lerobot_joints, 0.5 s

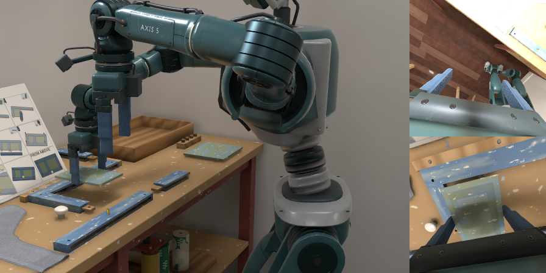R joints 88 23 -105 79 -89 74 -104, 521 -100 67, 0 0 -100, -33 -94 0, 104. L joints 12 108 6 122 115 -95 32, 311 379 303, 0 0 -100, 0 -100 0, 110. Torso joints 419. Base. Camera 32 1378 583, 12 -96 -26, -99 -12 1
{"right_j1.pos": 87.7, "right_j2.pos": 22.6, "right_j3.pos": -104.9, "right_j4.pos": 78.7, "right_j5.pos": -89.1, "right_j6.pos": 73.8, "right_j7.pos": -104.2, "right_grip.pos": 95, "left_j1.pos": 12.1, "left_j2.pos": 108.4, "left_j3.pos": 5.7, "left_j4.pos": 122.1, "left_j5.pos": 115.0, "left_j6.pos": -95.2, "left_j7.pos": 32.2, "left_grip.pos": 100, "t1.pos": 419.3, "forward.pos": 0.0, "left.pos": 0.0, "turn_left.pos": 0.0}

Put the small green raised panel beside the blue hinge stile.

{"right_j1.pos": 83.1, "right_j2.pos": 20.7, "right_j3.pos": -106.6, "right_j4.pos": 74.8, "right_j5.pos": -91.9, "right_j6.pos": 70.0, "right_j7.pos": -104.6, "right_grip.pos": 86, "left_j1.pos": 12.1, "left_j2.pos": 108.4, "left_j3.pos": 5.7, "left_j4.pos": 122.1, "left_j5.pos": 115.0, "left_j6.pos": -95.2, "left_j7.pos": 32.2, "left_grip.pos": 100, "t1.pos": 419.4, "forward.pos": -0.1, "left.pos": -0.1, "turn_left.pos": 0.0}
